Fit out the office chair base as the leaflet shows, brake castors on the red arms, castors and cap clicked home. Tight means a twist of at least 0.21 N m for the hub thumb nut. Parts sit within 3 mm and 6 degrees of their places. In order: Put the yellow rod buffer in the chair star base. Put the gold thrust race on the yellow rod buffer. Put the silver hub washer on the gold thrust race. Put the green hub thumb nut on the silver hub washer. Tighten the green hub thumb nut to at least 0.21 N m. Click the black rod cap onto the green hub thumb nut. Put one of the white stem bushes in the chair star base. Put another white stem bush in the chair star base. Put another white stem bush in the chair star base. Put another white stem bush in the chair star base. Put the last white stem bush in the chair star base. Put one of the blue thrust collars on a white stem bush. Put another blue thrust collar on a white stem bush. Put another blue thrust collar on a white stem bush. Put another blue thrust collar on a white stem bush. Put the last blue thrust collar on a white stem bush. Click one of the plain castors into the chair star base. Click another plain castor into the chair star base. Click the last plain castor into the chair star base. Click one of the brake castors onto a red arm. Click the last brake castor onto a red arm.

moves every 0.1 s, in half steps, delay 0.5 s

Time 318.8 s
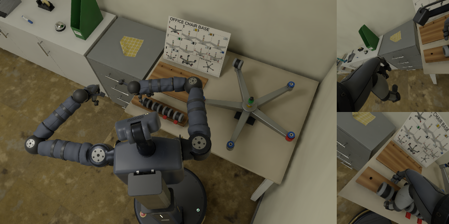C562 R426852460490598482548521585062t515508624i523585626m507585626r490540566l478539560e498797440 L363827449500600500500500400028t516483607i516423607m506457574r490460566l479461560e308791367

R500550500
R500534500
R500516500
R500504500
hold
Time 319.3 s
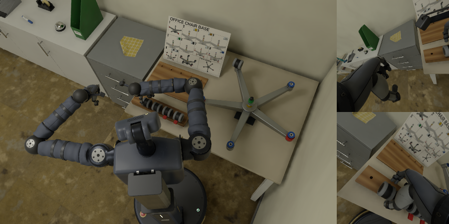C562 R426859460490598482548521585060t515509625i523585626m507585626r490540566l478539560e498801440 L363827449500600500500500400028t516483607i516423607m506457574r490460566l479461560e308791367

hold
Rt500508500i500492500m500491500
Rt500512500i500489500m500488500
Rt500512500i500488500m500487500
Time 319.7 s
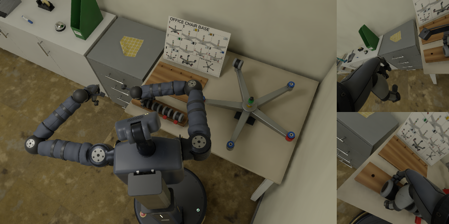C562 R426865460490598482548521585060t515509624i523585626m507585626r490540566l478539560e498803440 L363827449500600500500500400028t516483607i516423607m506457574r490460566l479461560e308791367

Rt500499500i500499500m500498499
Rt501518497i499492499m499491497r500500499l501501499
Rt503537489i498484496m499483493r500500497l501500497
Rt505549481i498476494m499476491
Rt505547482r500500497l501500497
R502492500t505548481i497474493m500473490r500500497l501501497
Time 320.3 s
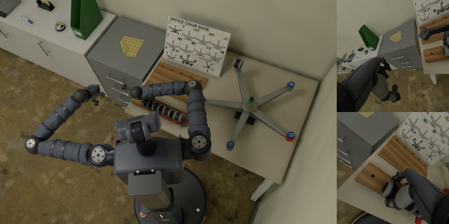C562 R426865461490598482548521585049t515514625i524578626m507579627r490540566l478539560e498803440 L363827449500600500500500400028t516483607i516423607m506457574r490460566l479461560e308791367

R502480500i497474493
R500464502r500500497l500500498e504486501
R500452502r500501497l500500498e504480501
R508448511e508478501
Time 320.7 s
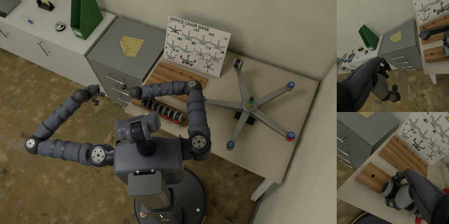C562 R426865460490598482548521585046t515517624i524577626m506579626r490540563l479539557e498803440 L363827449500600500500500400028t516483607i516423607m506457574r490460566l479461560e308791367

R522450531
R548458550r500501498l500501498
R575466566
R597468564
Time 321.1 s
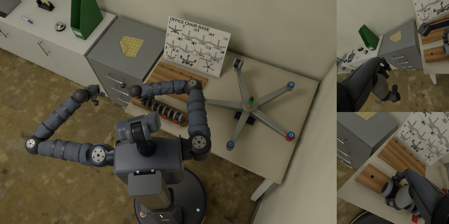C562 R426859460490598482548521585046t515517624i524577626m506579626r490540559l479540554e499801440 L363827449500600500500500400028t516483607i516423607m506457574r490460566l479461560e308791367

R614472547r499501499l500501499
R621474515
R623478484
R611484460
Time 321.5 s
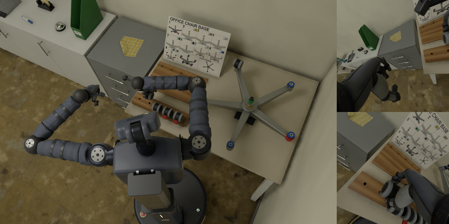C562 R435850470490598482548521585046t515517624i524577626m506579626r491541557l479541552e507795440 L363827449500600500500500400028t516483607i516423607m506457574r490460566l479461560e308790367

R592492445
R565498446
R540504460
R518506478
